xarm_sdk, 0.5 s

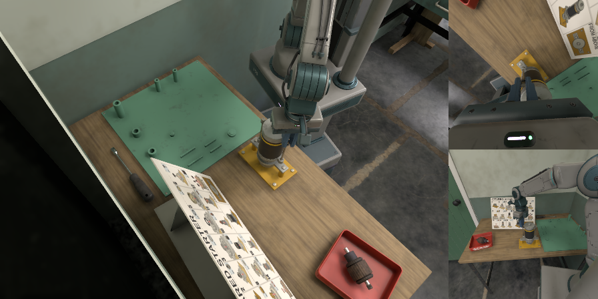R 339 372 185, 0 0 -100, 93 -37 0, 10. Camera 701 711 910, -24 -46 -86, -90 44 1
arm.set_servo_cartesian([339.3, 371.7, 184.7, 179.8, -0.1, 68.0])
arm.set_gripper_position(78)

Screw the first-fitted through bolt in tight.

arm.set_servo_cartesian([331.9, 370.6, 185.0, 179.8, 0.0, 122.6])
arm.set_gripper_position(194)
